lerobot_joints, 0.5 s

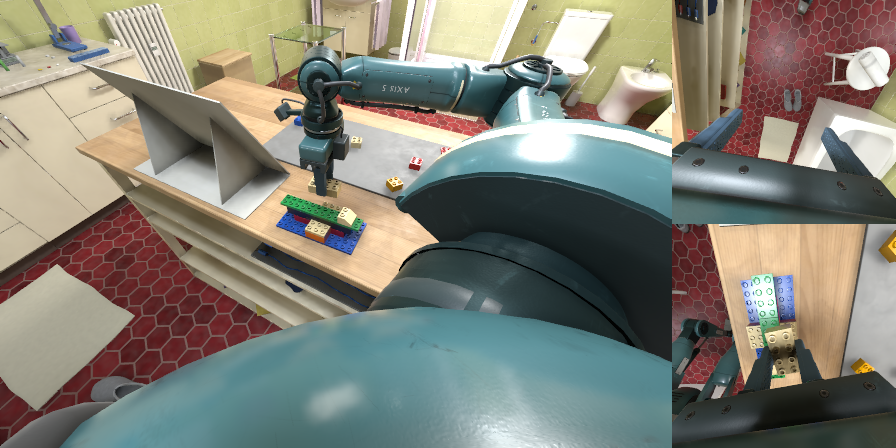R joints 74 78 -70 119 -91 95 17, 373 -347 112, 0 0 -100, 41 -91 0, 31. L joints 113 16 -98 30 -77 108 -150, 611 239 317, 0 0 -100, -25 97 0, 110. Torso joints 398. Base. Head -48 49. Camera 81 -57 462, 44 -48 -76, -74 -67 0
{"right_j1.pos": 73.7, "right_j2.pos": 77.6, "right_j3.pos": -70.5, "right_j4.pos": 119.2, "right_j5.pos": -91.5, "right_j6.pos": 94.7, "right_j7.pos": 16.7, "right_grip.pos": 28, "left_j1.pos": 113.0, "left_j2.pos": 15.7, "left_j3.pos": -98.4, "left_j4.pos": 30.5, "left_j5.pos": -77.0, "left_j6.pos": 107.8, "left_j7.pos": -150.1, "left_grip.pos": 100, "t1.pos": 397.6, "forward.pos": 0.0, "left.pos": 0.0, "turn_left.pos": 0.0, "pan.pos": -48.0, "tilt.pos": 49.4}

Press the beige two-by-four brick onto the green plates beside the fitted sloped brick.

{"right_j1.pos": 71.7, "right_j2.pos": 76.2, "right_j3.pos": -71.4, "right_j4.pos": 122.1, "right_j5.pos": -93.0, "right_j6.pos": 92.8, "right_j7.pos": 28.4, "right_grip.pos": 0, "left_j1.pos": 113.0, "left_j2.pos": 15.8, "left_j3.pos": -98.4, "left_j4.pos": 30.5, "left_j5.pos": -77.0, "left_j6.pos": 107.8, "left_j7.pos": -150.0, "left_grip.pos": 100, "t1.pos": 397.6, "forward.pos": 0.1, "left.pos": 0.0, "turn_left.pos": 0.0, "pan.pos": -48.0, "tilt.pos": 49.4}
